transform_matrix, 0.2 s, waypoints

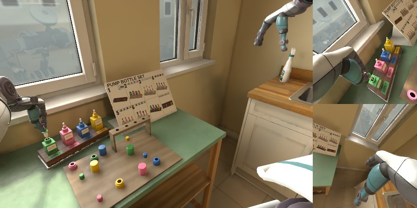R 706 -281 1320, 0 0 -100, 100 0 0, 119, tips 21 -14 152, 30 130 154, 6 130 155. L 761 726 1033, 6 -1 -100, -99 8 -6, 0, tips 22 -45 153, 25 -68 155, 9 -56 79. Base. Camera 36 400 1455, 86 -21 -46, -24 -97 -2
right matrix: -0.001 1.000 -0.001 0.706 1.000 0.001 -0.001 -0.281 -0.001 -0.001 -1.000 1.320; gripper: 0.119; thumb: 0.021 -0.014 0.152; index: 0.030 0.130 0.154; middle: 0.006 0.130 0.155
left matrix: -0.085 -0.995 0.059 0.761 -0.996 0.084 -0.012 0.726 0.007 -0.060 -0.998 1.033; gripper: 0.000; thumb: 0.022 -0.045 0.153; index: 0.025 -0.068 0.155; middle: 0.009 -0.056 0.079
base: 0.000 0.000 0.000

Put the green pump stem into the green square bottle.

left matrix: -0.085 -0.994 0.062 0.761 -0.996 0.084 -0.013 0.726 0.007 -0.062 -0.998 1.012; thumb: 0.023 -0.054 0.151; index: 0.026 -0.059 0.152
